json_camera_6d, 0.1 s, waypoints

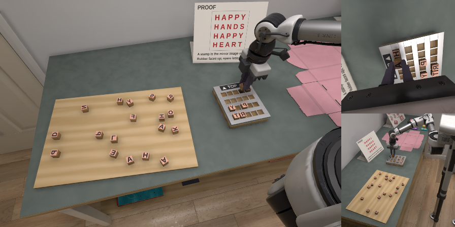R 276 -110 728, -1 57 82, 23 80 -55, 19. Base. Camera 612, 0 -56 -83
{"arm": {"position": [0.276, -0.110, 0.728], "rotation": [0.973, -0.188, 0.137, 0.233, 0.802, -0.550], "gripper": 0.019}, "base": [0.000, 0.000, 0.000]}

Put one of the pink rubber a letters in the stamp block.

{"arm": {"position": [0.275, -0.105, 0.734], "rotation": [0.972, -0.189, 0.137, 0.233, 0.802, -0.549], "gripper": 0.000}, "base": [-0.001, 0.000, 0.000]}
